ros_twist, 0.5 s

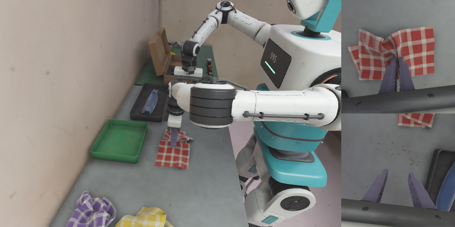R 407 -219 113, 0 0 -100, 100 -1 0, 50. L 440 31 43, 0 0 -100, 0 100 0, 6. Base. Camera 409 623 624, 7 -81 -58, -99 -11 4

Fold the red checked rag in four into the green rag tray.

right_twist: {linear: {x: 0.000, y: 0.000, z: 0.000}, angular: {x: 0.00, y: 0.00, z: 0.00}}
right_gripper: {position: 0.050}
left_twist: {linear: {x: 0.021, y: 0.000, z: 0.124}, angular: {x: -0.01, y: -0.04, z: 0.16}}
left_gripper: {position: 0.006}
cmd_vel: {linear: {x: 0.000, y: 0.000}, angular: {z: 0.000}}
